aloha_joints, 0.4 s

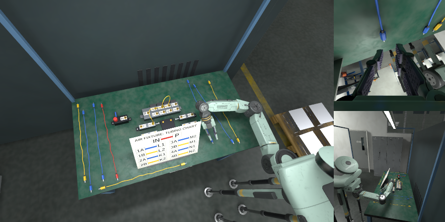R joints 13 88 -84 94 136 -115 -75, 499 242 65, -71 -25 -66, -1 -93 36, 27. Torso joints 598. Base. Camera 277 730 1189, 39 -18 -90, -27 -96 8
[0.220, 1.532, -1.458, 1.646, 2.366, -2.013, -1.316, 0.23, 0.598, 0.000, 0.000, 0.000]

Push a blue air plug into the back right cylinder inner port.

[0.219, 1.594, -1.585, 1.647, 2.372, -1.933, -1.410, 0.23, 0.595, 0.000, 0.000, 0.000]
